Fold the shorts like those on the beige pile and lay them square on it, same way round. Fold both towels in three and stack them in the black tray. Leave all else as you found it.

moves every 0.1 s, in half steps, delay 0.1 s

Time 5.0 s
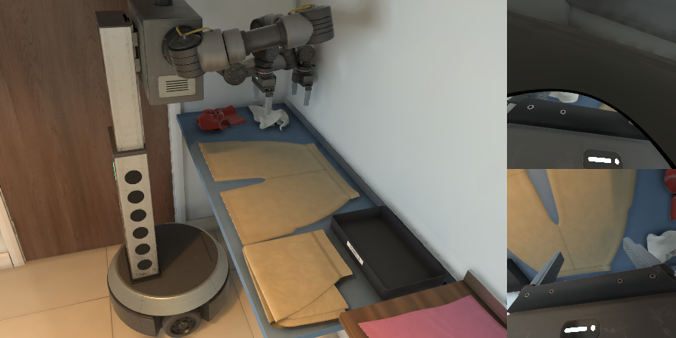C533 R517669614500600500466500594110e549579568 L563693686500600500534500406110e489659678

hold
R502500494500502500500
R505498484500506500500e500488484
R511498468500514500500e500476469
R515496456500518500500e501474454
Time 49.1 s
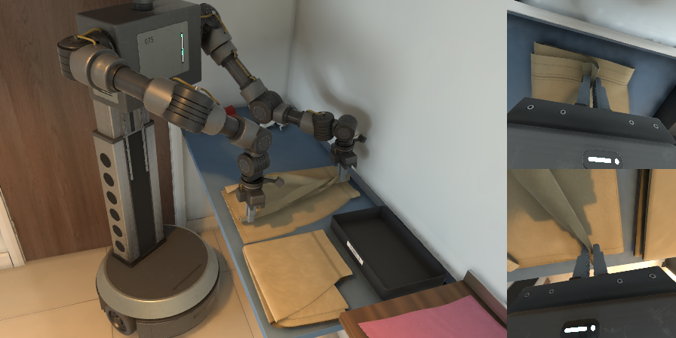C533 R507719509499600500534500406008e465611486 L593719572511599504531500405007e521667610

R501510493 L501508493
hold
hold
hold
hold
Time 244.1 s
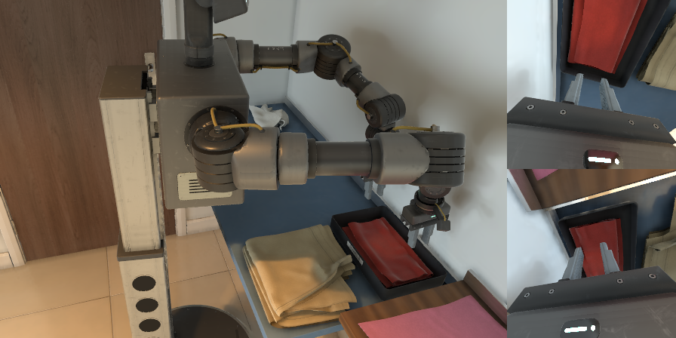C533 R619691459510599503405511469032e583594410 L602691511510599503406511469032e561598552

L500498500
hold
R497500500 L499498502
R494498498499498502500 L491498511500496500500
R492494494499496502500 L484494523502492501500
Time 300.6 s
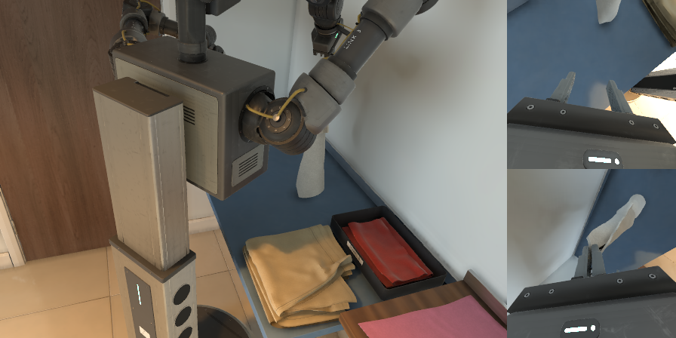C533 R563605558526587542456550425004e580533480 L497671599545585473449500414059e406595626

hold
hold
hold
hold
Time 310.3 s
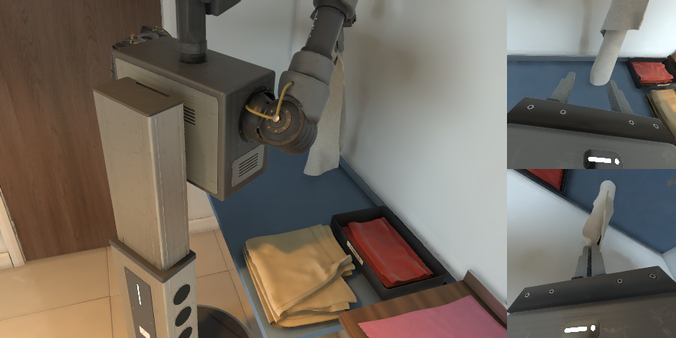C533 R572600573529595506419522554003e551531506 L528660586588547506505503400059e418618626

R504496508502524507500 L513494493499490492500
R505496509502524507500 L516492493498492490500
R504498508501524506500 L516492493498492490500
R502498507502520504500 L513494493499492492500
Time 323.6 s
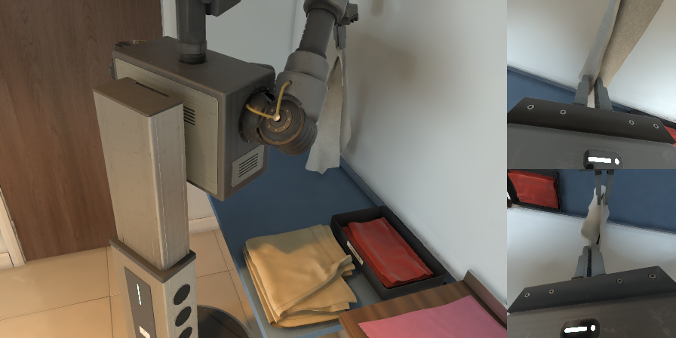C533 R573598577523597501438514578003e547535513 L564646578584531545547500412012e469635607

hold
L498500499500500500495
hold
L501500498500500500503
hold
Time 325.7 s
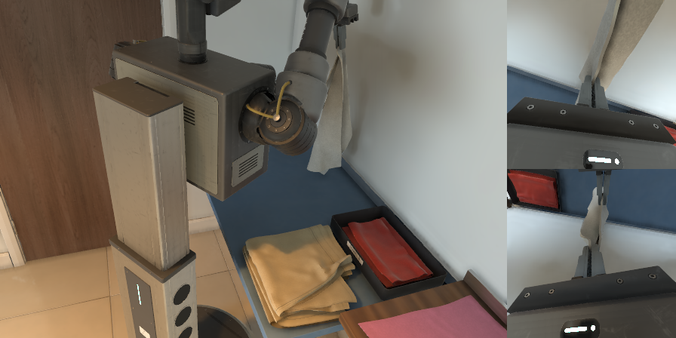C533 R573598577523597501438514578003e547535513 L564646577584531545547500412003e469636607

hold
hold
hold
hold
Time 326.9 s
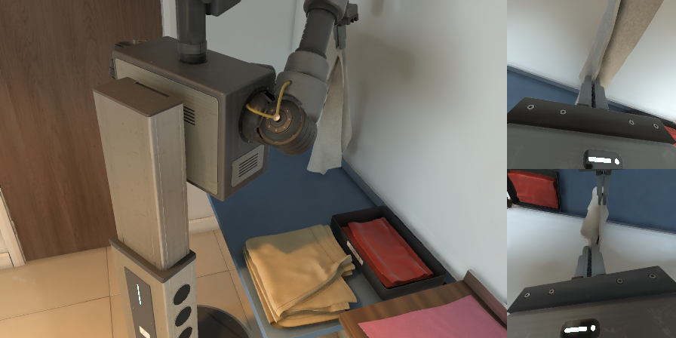C533 R573598577523597501438514578003e547535513 L564646577584531545547500412003e469636607

hold
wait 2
R501498498500498500500 L498500499500504500500
R501498496498492499500 L500498497500508500500
R502498494498486496500 L498498496502514501500e496422530
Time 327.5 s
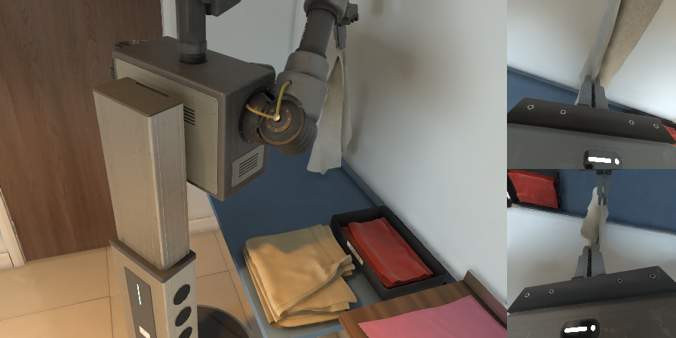C533 R573598577523597501438514577003e547535513 L564646577585531543546500411003e469634607

R502498491499484494500 L497500495500518503500
R504498488499480494500 L494498498500522503500e481372539
R506498487498476493500 L493500497497524503500e472384531
R504500488498472493500 L491496498497528503500e459412528
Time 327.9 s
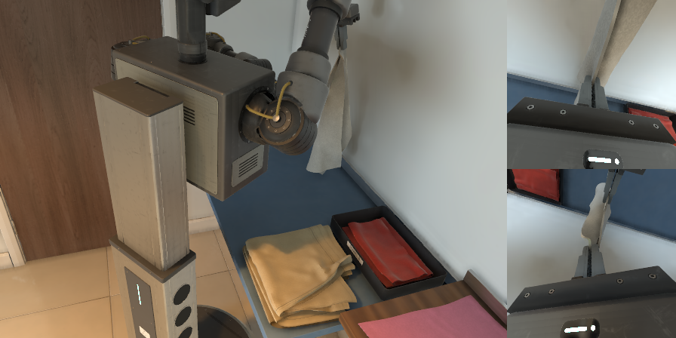C533 R574598575526596503429517568003e548533510 L564646576589532533535501406003e467616614

R504498488498472493500 L490494497499528502500e454454527
R504498488498474493500 L490492497500528503500
R506498487496474492500 L490492497500528503500
R506500487496472492500 L490492497500528503500
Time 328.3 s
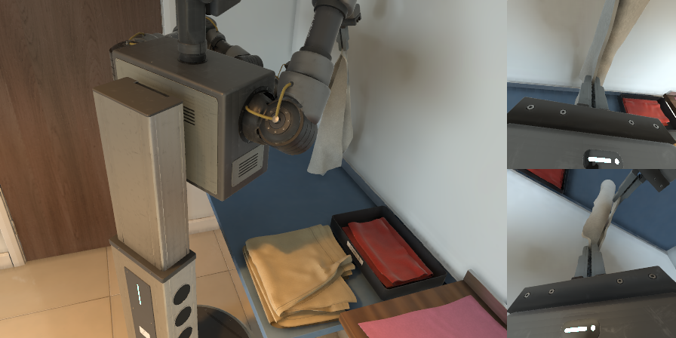C533 R575598573530595506419522554003e551530505 L562645576593534516517501401003e460604619

R506498487498472493500 L490492497499528502500
R506498487498474493500 L490492497499528504500e463480514
R506498487498474493500 L488492498501526506500
R506498487498474493500 L487492500502526507500
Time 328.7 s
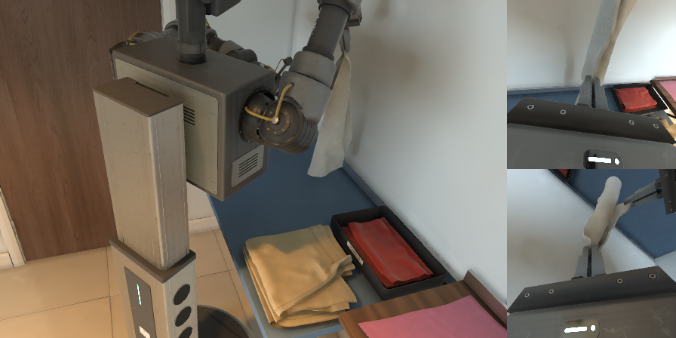C533 R576598570534594511411528537003e553528500 L560643575593536499498500400003e451602622

R506498487498472493500e523492475 L487492500501526508500
R506498487498472493500e523494475 L487488500502526510500
R507500488499474492500 L487488500502524510500
R507500488499474492500 L487486500501524508500
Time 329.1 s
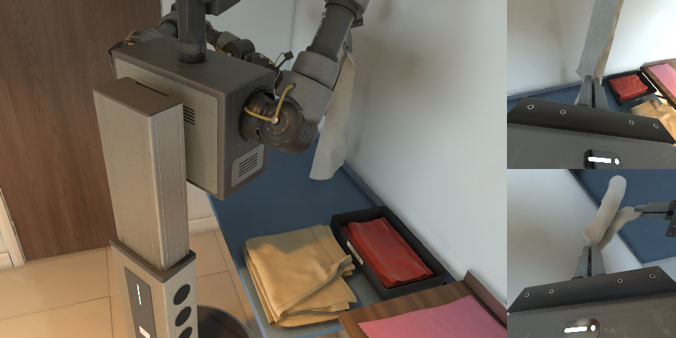C533 R577598568536592516407533519003e557526495 L557641575590541483481501402003e446596624

R506498487498474493500 L487484500501524508500
R503496487496472492500 L484484500504524508500
R504498488496472492500e520498475 L484486500507520511500
R506500487498474493500e532504477 L487484500511516512500
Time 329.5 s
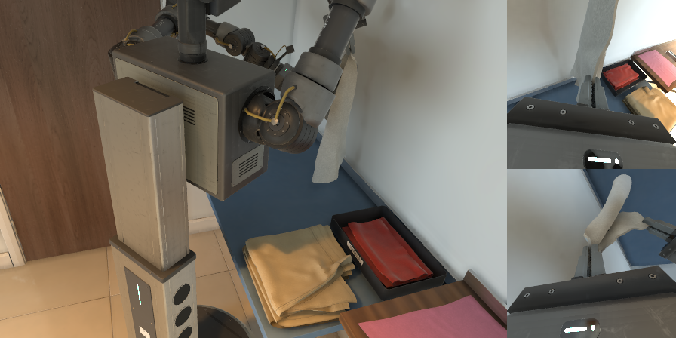C533 R578598565538590521408538501003e560524489 L554638576583547470466501406003e442591624

R507500485498474493500e530504476 L489486501516510513500
R509500486498474493500 L487486500520508514500
R506498487498472493500 L484484500520508514500
R503498487498472493500 L483480502520508514500e508436481
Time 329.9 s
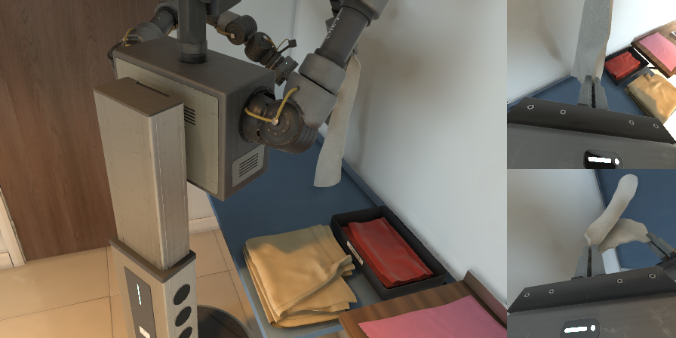C533 R580598563537589527411542484003e565525485 L552636576577557470459508409003e443582622

R503498487499474492500 L483480502520508514500
R506500487498474493500e523504475 L484478500523506513500
R507500488498474493500e532512477 L486478499523506513500
R507502488496474492500e532512477 L487478500521506515500
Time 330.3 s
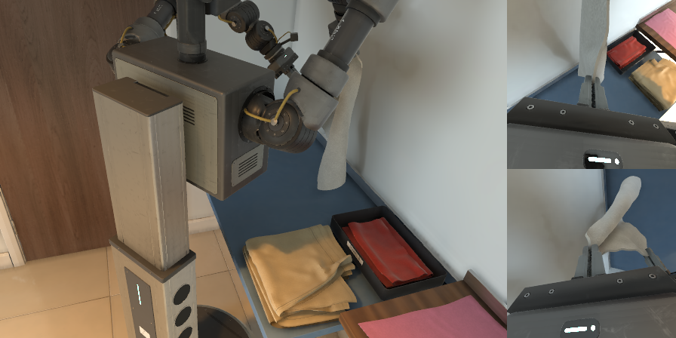C533 R581598560536587532418546467003e569525479 L548631576570567476453517413003e444570618

R506502487498474493500e525508476 L489478501520502514500
R506502487498474493500 L486476501523498513500
R506500487498476493500 L483476502523494513500
R506500487498476493500 L484474500524494515500
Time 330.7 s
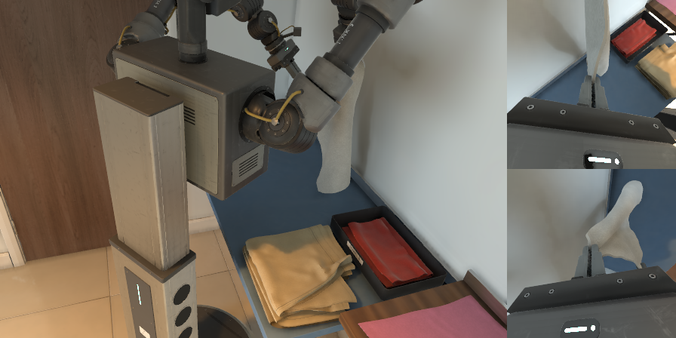C533 R582598558534586537428550452003e575527474 L546627576563576486451525416003e447558612

R506502487498478493500 L486472501524492515500
R506504487498478493500 L487470503526492513500
R504504488498476493500 L487470503524492512500
R503502490498476493500 L489470501523494513500
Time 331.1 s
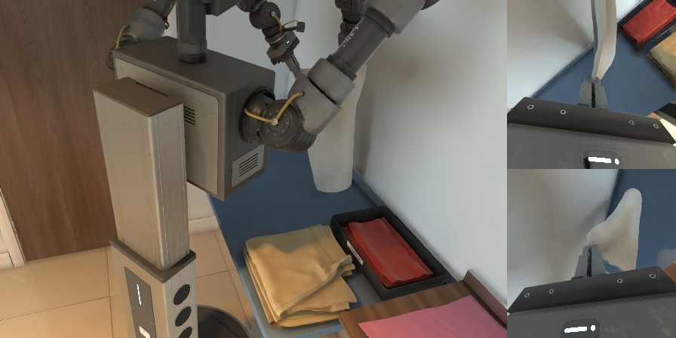C533 R583599555532585541438552441003e578528469 L543621577556583502453534419003e451546603

R503502493499478494500 L490468502524492515500
R502502494499482494500 L492466504524490515500
R502504494500488497500 L493466505523488513500e524450429
R502504494500492497500 L493464505523488513500
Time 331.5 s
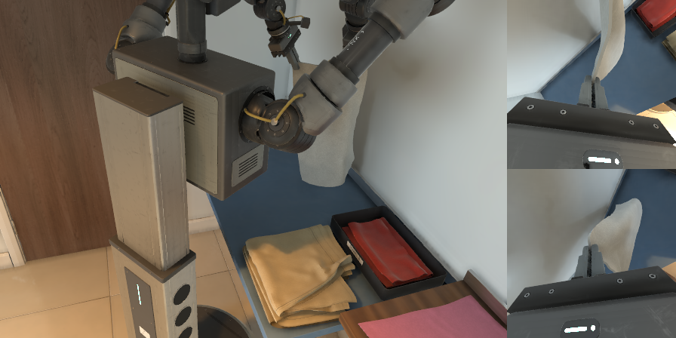C533 R584599554530584545450554432003e581529465 L541615577547586518454542422003e455536592

R501504496500492497500 L493462505523488513500
R500504497500492497500 L493462505523488513500
R500504497498494499500 L495462506521488512500
R501504498498494499500 L496464505518488512500
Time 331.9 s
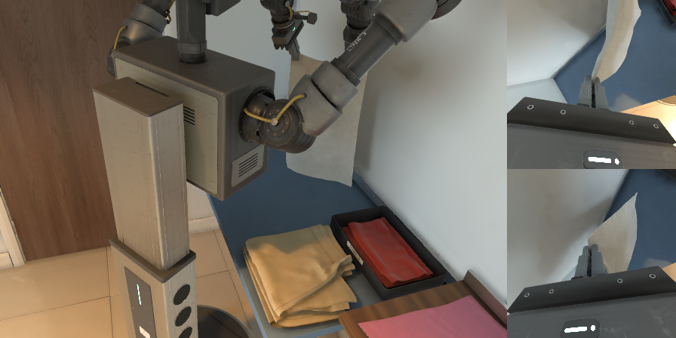C533 R584600553529584546454554430003e583530463 L540608579537586535456549425003e459528578

R501504498e498498496 L496468505517490511500
R500502500500496500500 L497476503514492509500
R498500499 L497482503509494505500
L497490500506498502500
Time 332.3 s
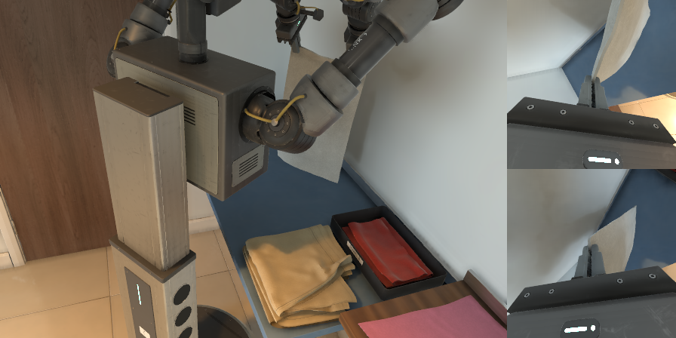C533 R584601553527584547456554428003e583530462 L539602579529584545457554427003e463524567

hold
R499500502
hold
hold
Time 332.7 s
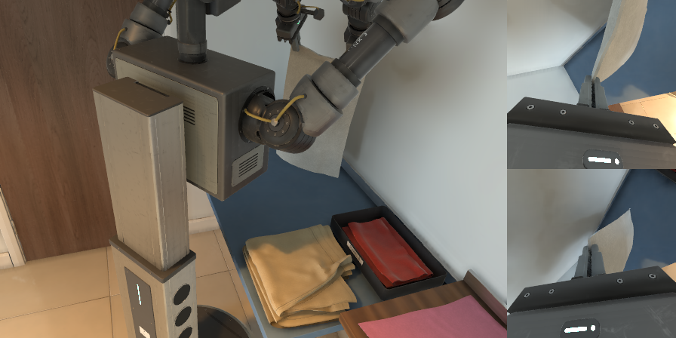C533 R584601553527584547456554428003e583530462 L539601579528584547457555428003e464524565

hold
L500498500
hold
hold
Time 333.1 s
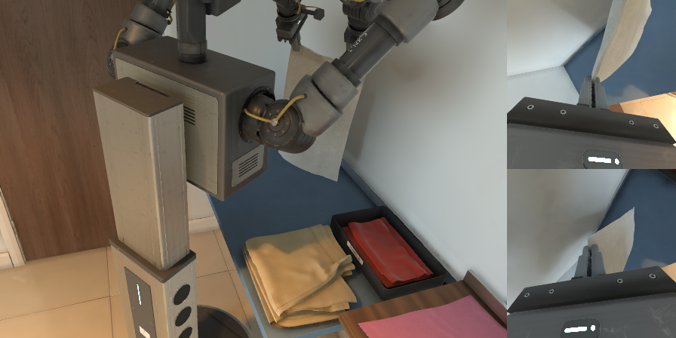C533 R584601553527584547456554428003e583530462 L539601579528584547457555428003e464524565

hold
hold
hold
hold
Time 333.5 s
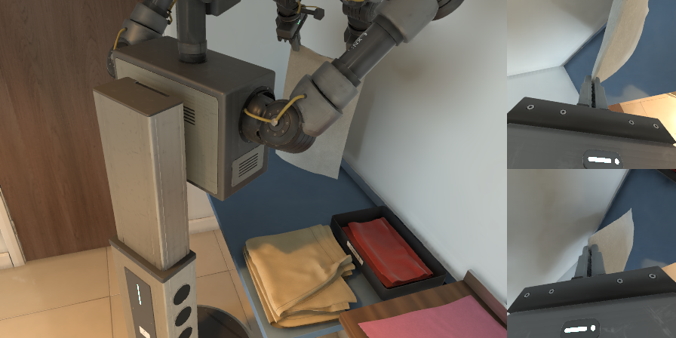C533 R584601553527584547456554428003e583530462 L539601579528584547457555428003e464524565

hold
hold
hold
hold
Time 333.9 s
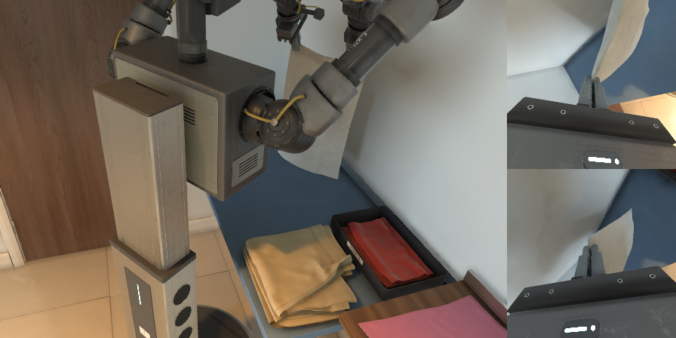C533 R584601553527584547456554428003e583530462 L539601579528584547457555428003e464524565

hold
hold
hold
hold
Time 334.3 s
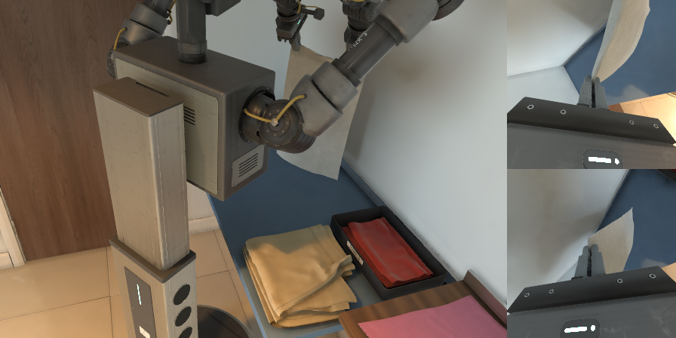C533 R584601553527584547456554428003e583530462 L539601579528584547457555428003e464524565

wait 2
B500500499
B500500493
B500500482
B500500469
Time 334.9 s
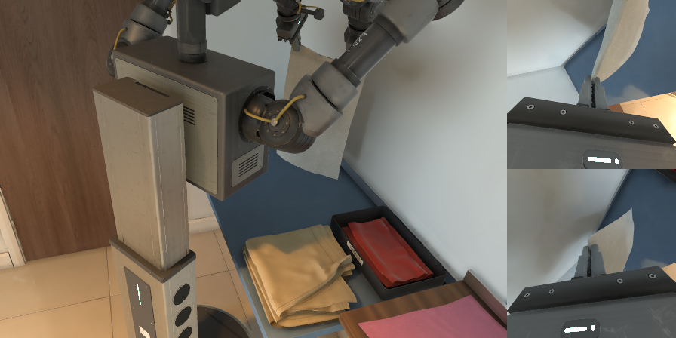C533 R585601552528584546456554428003e583530461 L540601579528584547456555428003e464524565

R504500495 L503500497 B500500457
L504500495 B500500447
R502500494 B500500439
B500500432
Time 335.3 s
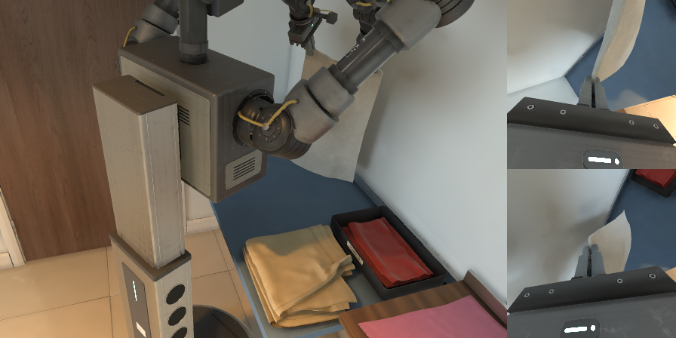C533 R593601537533584543448554434003e580531447 L551601569534584543448555434003e475524564

B500500427
R498498499 L498498499 B500500423
B500500422
B500500423
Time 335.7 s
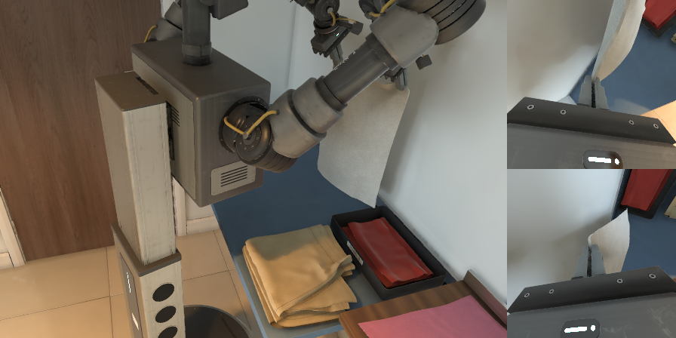C533 R602601506541584535435554447003e571531421 L569601547542584535435555447003e493524559

B500500425
B500500430
R499498502498500499500 B500500436
B500500445
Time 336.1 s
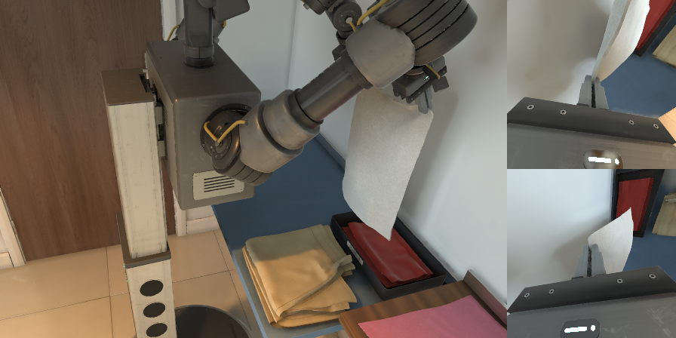C533 R605601473548584525425554463003e555531398 L582601520549584525425555463003e510524549

R499500504 B500500454
B500500465
R499500504 L499500504 B500500478
B500500490
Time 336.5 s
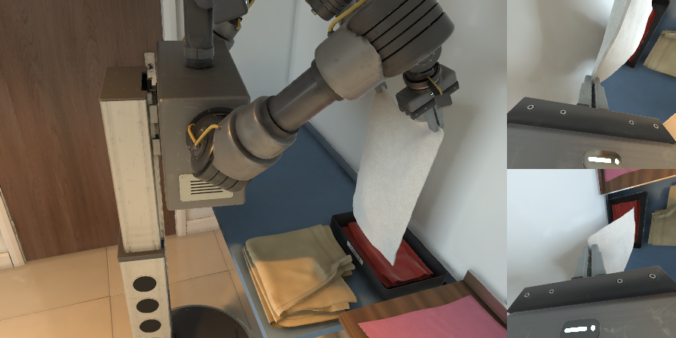C533 R603601453551584517420554473003e543530386 L586601503552584518421555474003e520524541

R501498506
L499500504
hold
R498500499
